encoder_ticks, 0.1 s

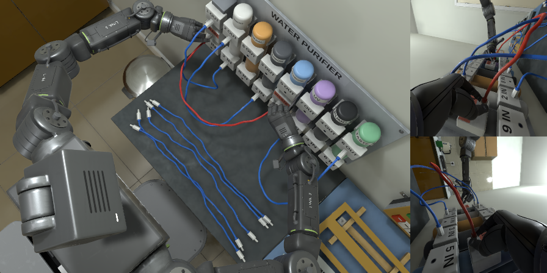R joints 54 39 -80 78 2 29 23, 590 -45 230, 63 56 -53, -17 77 61, 1, tips 18 31 103, 14 52 106, 6 38 53, -9 36 47, -18 35 43. L joints 30 51 -36 73 -37 50 53, 585 267 233, 66 -43 -61, 0 82 -57, 3, tips 15 -28 105, 13 -49 106, 6 -38 53, -8 -36 47, -18 -35 42. Torso joints 875. Base. Camera 183 -177 1286, 17 19 -97, 74 -67 0
2667,2489,1143,2934,2068,2380,2308,1,18,31,103,14,52,106,6,38,53,-9,36,47,-18,35,43,2394,2625,1643,2874,1632,2621,2654,3,15,-28,105,13,-49,106,6,-38,53,-8,-36,47,-18,-35,42,875,0,0,2048

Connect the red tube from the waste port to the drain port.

2667,2486,1143,2933,2073,2362,2315,0,18,61,87,21,16,85,6,38,53,-9,35,47,-18,35,43,2437,2589,1633,2795,1622,2678,2626,0,18,-62,87,21,-15,85,6,-38,53,-8,-36,47,-18,-35,42,875,0,0,2048
